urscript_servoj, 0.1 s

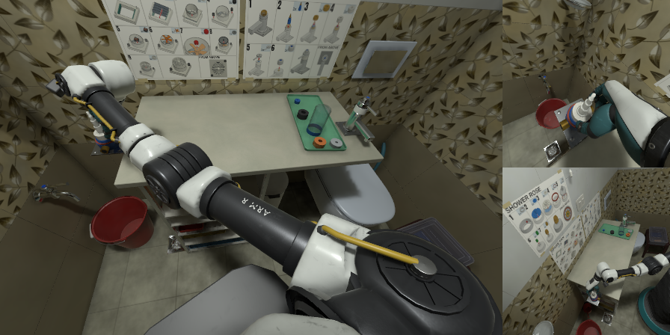R joints 78 -20 36 6 -68 9, 741 62 56, -7 30 -95, 97 24 0, 23, tips 15 21 124, 15 73 125, 6 45 63, -10 43 56, -22 42 51. Torso joints 235. Base. Head -34 45. Camera 125 -46 474, 48 -39 -78, -55 -83 8
servoj([1.3570, -0.3511, 0.6276, 0.1025, -1.1908, 0.1493])
rq_move(193)
set_thumb([0.015, 0.021, 0.124])
set_index([0.015, 0.073, 0.125])
set_middle([0.006, 0.045, 0.063])
set_ring([-0.010, 0.043, 0.056])
set_little([-0.022, 0.042, 0.051])
set_torso([0.235])
set_base([0.000, 0.000, 0.0000])
set_head([-0.5939, 0.7866])

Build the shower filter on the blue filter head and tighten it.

servoj([1.3608, -0.3519, 0.6232, 0.1022, -1.1928, 0.1513])
rq_move(180)
set_thumb([0.015, 0.016, 0.124])
set_index([0.015, 0.078, 0.126])
set_middle([0.006, 0.044, 0.063])
set_little([-0.022, 0.042, 0.050])
set_base([0.000, 0.000, -0.0001])
